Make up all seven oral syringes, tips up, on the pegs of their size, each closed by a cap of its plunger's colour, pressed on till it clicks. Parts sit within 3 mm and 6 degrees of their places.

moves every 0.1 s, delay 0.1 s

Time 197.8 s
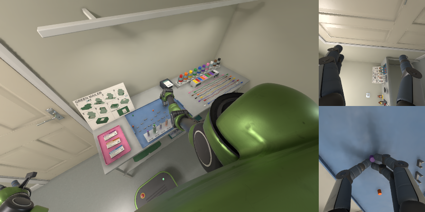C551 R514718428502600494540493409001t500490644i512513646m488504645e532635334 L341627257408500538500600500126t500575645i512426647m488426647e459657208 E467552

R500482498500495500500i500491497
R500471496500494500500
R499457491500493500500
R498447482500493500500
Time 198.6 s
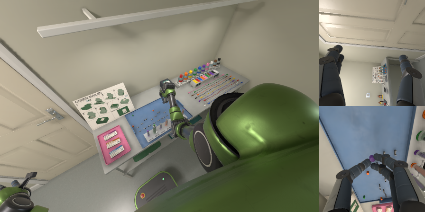C551 R512694419504600495552494415001t500490644i512512646m488504644e533643323 L341627257408500538500600500126t500575645i512426647m488426647e459657208 E467552

R489478432499493500500
R489487429499493500500
R489494428499494500500
R489498427499494500500
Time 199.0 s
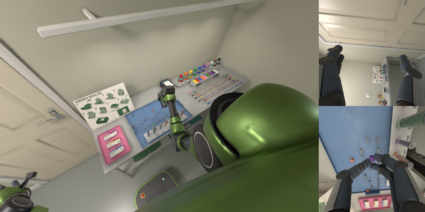C551 R509686397504600496559494419001t500490644i512512646m488504644e534651306 L341627257408500538500600500126t500575645i512426647m488426647e459657208 E467552

R489500427499494500500
R489500428499493500500
R490501433499493500500
R492501442499493500500
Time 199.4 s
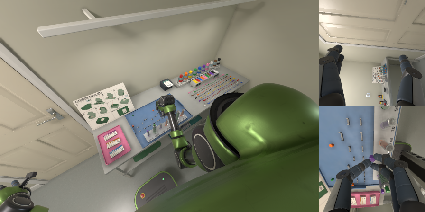C551 R505686374505600496564494424001t500490644i512512646m488504644e537657287 L341627257408500538500600500126t500575645i512426647m488426647e459657208 E467552

R494502457499494500500
R497504474
R499505488
R500504496
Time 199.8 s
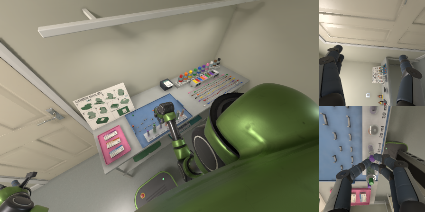C551 R503687361505600496569493428001t500490644i512512646m488504644e540658274 L341627257408500538500600500126t500575645i512426647m488426647e459657209 E467552

R500503499
hold
Rt500504499i500490496
R501500499
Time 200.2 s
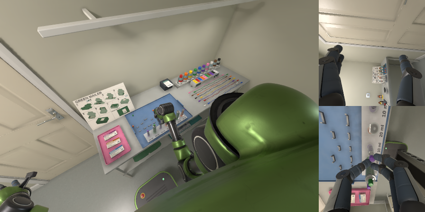C551 R503688360505600495569493428001t500490644i512512646m488504644e541658273 L341627257408500538500600500126t500575645i512426647m488426647e459657208 E467552

hold
hold
hold
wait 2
R500500499501500498500
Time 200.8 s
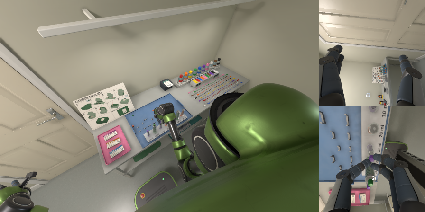C551 R503688360505600495569493428001t500489645i512511646m488504644e541658273 L341627257408500538500600500126t500575645i512426647m488426647e459657208 E467552

R499501498502500497500
R499501498503500495500
R499502498504500495500
R500502499
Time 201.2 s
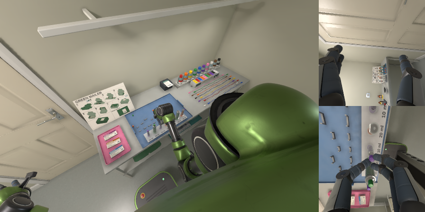C551 R502689360508600497569492428001t500489645i512511646m488504644e541658273 L341627257408500538500600500126t500575645i512426647m488426647e459657208 E467552

R500504499
R500504499
R500505499
R501506499
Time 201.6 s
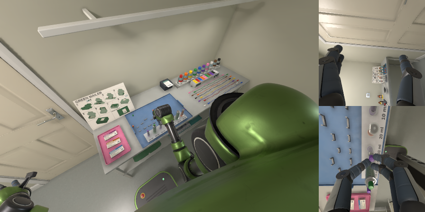C551 R502690360511599499569492428001t500489645i512511646m488504644e541658272 L341627257408500538500600500126t500575645i512426647m488426647e459657208 E467552

R501506499
R501505499
hold
hold
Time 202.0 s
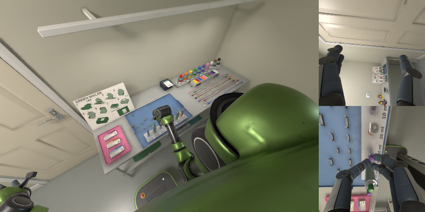C551 R502692360511599499569492428001t500489645i512511646m488504644e542658271 L341627257408500538500600500126t500575645i512426647m488426647e459657208 E467552

hold
hold
hold
R501501500
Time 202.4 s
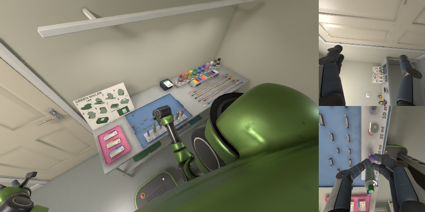C551 R502692360511599499569492428001t500489645i512511646m488504644e542658271 L341627257408500538500600500126t500575645i512426647m488426647e459657208 E467552

hold
hold
hold
Rt500503499i500496499
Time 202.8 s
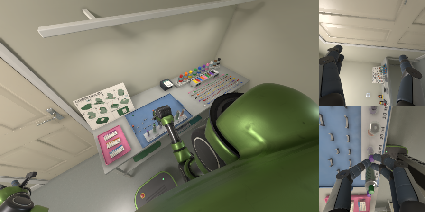C551 R502692360511599499569492428001t500489645i512511646m488504644e542658271 L341627257408500538500600500126t500575645i512426647m488426647e459657208 E467552

Rt500499500i500499500
Rt500498500i500501500m500502500
Rt500497500i500502500m500503500
Rt500496500i500504499m500505500
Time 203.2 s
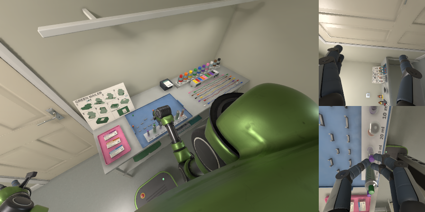C551 R502693360511599499569492428003t500488645i512512647m488504644e542658271 L341627257408500538500600500126t500575645i512426647m488426647e459657208 E467552

Rt500496500i500504500
Rt500498500m500506501
Rt500499500i500501500m500507501
R501496499t500499500m500507501
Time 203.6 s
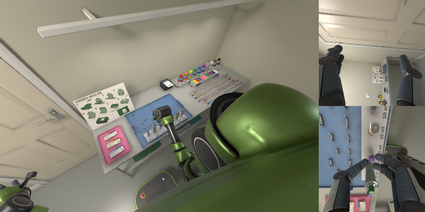C551 R502693360511599499569492428011t500484645i512516646m488509644e542658271 L341627257408500538500600500126t500575645i512426647m488426647e459657208 E467552

R501491499m500505501
R501487499m500503501
R503485499499500501500
R507488497498500502500m500501501
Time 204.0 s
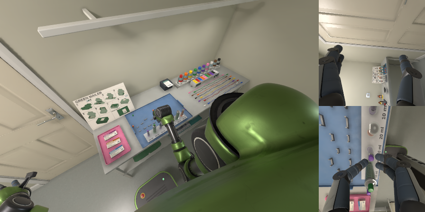C551 R502691360511599499569492428015t500483645i512516646m488515646e542658272 L341627257408500538500600500126t500575645i512426647m488426647e459657208 E467552

R512492495497500504500
R514497495497500505500
R511502495498500505500
R507506497
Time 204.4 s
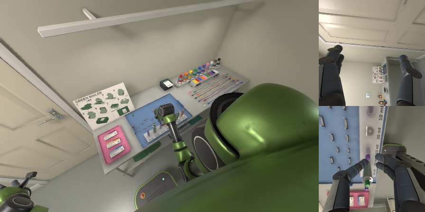C551 R505688359508600497569492428016t500483645i512516646m488517647e542658271 L341627257408500538500600500126t500575645i512426647m488426647e459657208 E467552

R503509499
R500511500
R499512501499500500500t500499501
R499514500t500497502
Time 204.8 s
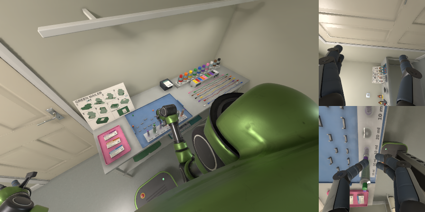C551 R506689359504600496569494428014t500485644i512516646m488517647e542658270 L341627257408500538500600500126t500575645i512426647m488426647e458657209 E467552

R500514500t500495503
Rt500492504
Rt500490505
R502512498t500488506
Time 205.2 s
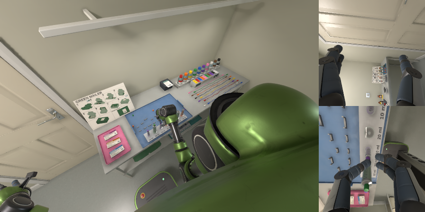C551 R506691360504600497569495428009t500490642i512516646m488517647e542658271 L341628258408500538500600500126t500575645i512426647m488426647e459657209 E467552

Rt500486506
Rt500485506
Rt500483507
R502511498t500480506i500503500m500502500
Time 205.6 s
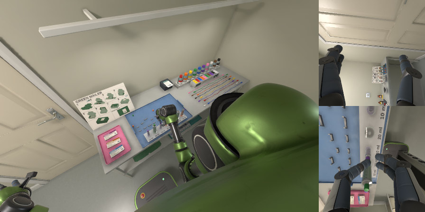C551 R506690360504600497569495428010t500489643i512516646m488517647e542658271 L341628258408500538500600500126t500575645i512426647m488426647e459657209 E467552

R501501498498498499500t500478506
R498489499498497498500t500477506
R487478501498496499500t500478506
R473470504499495499500t500490502
